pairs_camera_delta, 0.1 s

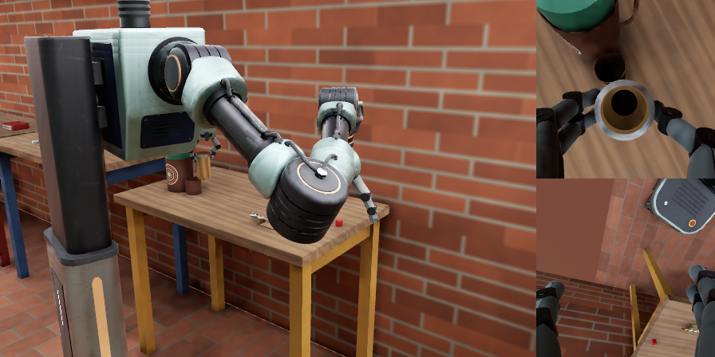R 151 71 1047, 6 91 41, -93 -9 35, 126, tips 0 -75 146, 12 74 147, -12 74 147. L -252 -87 1901, -13 76 63, 94 -11 32, 47, tips 0 32 145, 12 -32 146, -12 -32 146. Base. Camera 623, -1 -96 -28

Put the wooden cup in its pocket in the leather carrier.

R: position x=+0 y=+0 z=+0 | L: position x=-11 y=-4 z=+11 rotation rx=+0.0 ry=+0.1 rz=+0.0 grip=-15 thumb thumb_x=+0 thumb_y=-13 thumb_z=-3 index index_x=+0 index_y=+11 index_z=-2 middle middle_x=+0 middle_y=+10 middle_z=-2 | base forward=+0 left=+0 turn_left=+0.0
